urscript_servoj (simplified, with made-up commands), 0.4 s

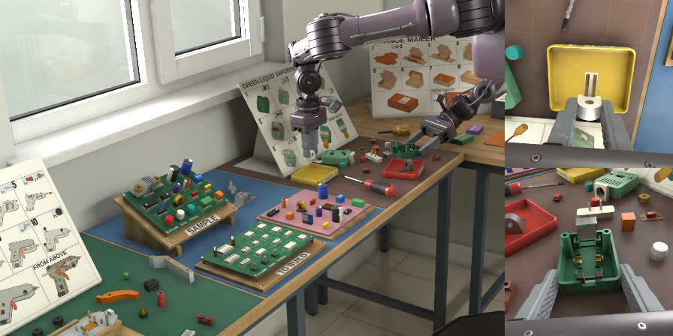R joints 61 48 -121 85 14 27 -125, 451 -83 758, 21 87 -45, 97 -23 -1, 65. L joints 78 43 -97 76 -73 -5 136, 535 273 822, 0 0 -100, -23 97 0, 25. Torso joints 742. Base. Camera -827 1508 1478, 75 -56 -36, -62 -78 -6
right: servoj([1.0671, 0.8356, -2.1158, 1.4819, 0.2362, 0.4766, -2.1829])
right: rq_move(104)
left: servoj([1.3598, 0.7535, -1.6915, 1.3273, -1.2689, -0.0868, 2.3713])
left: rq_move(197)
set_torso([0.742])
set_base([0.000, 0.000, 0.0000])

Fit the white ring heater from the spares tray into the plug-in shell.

right: servoj([1.0609, 0.8281, -2.1148, 1.4711, 0.2376, 0.4771, -2.1820])
right: rq_move(126)
left: servoj([1.4171, 0.6702, -1.7328, 1.4484, -1.2933, -0.0865, 2.1582])
left: rq_move(255)
set_torso([0.744])
set_base([0.000, 0.000, 0.0001])
